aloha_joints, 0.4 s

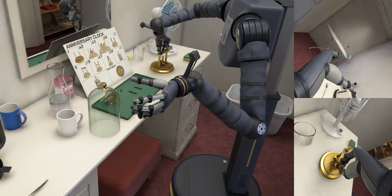R joints 54 65 -70 107 57 -115 155, 411 -431 135, 0 0 -100, -43 -90 0, 8, tips 14 35 124, 25 56 126, 7 58 125, -10 42 57, -22 41 51. L joints -10 25 33 130 -20 -53 138, 447 562 390, 97 20 12, 19 -98 10, 96, tips 15 12 123, 21 -106 124, 4 -106 125, -13 -107 122, -28 -104 102. Torso joints 736. Camera 371 1229 762, 5 -86 -51, -99 -9 5
[-0.177, 0.430, 0.580, 2.276, -0.346, -0.921, 2.404, 1.00, 0.015, 0.012, 0.123, 0.021, -0.106, 0.124, 0.004, -0.106, 0.125, -0.013, -0.107, 0.122, -0.028, -0.104, 0.102, 0.935, 1.136, -1.230, 1.875, 0.987, -2.006, 2.697, 0.08, 0.014, 0.035, 0.124, 0.025, 0.056, 0.126, 0.007, 0.058, 0.125, -0.010, 0.042, 0.057, -0.022, 0.041, 0.051, 0.736]

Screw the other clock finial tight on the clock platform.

[-0.177, 0.429, 0.579, 2.275, -0.347, -0.920, 2.405, 1.00, 0.015, 0.012, 0.123, 0.021, -0.106, 0.124, 0.004, -0.106, 0.125, -0.013, -0.107, 0.122, -0.028, -0.104, 0.102, 0.937, 1.129, -1.227, 1.860, 0.997, -2.015, 2.708, 0.18, 0.014, 0.029, 0.124, 0.025, 0.064, 0.126, 0.007, 0.064, 0.126, -0.010, 0.041, 0.058, -0.021, 0.041, 0.051, 0.736]
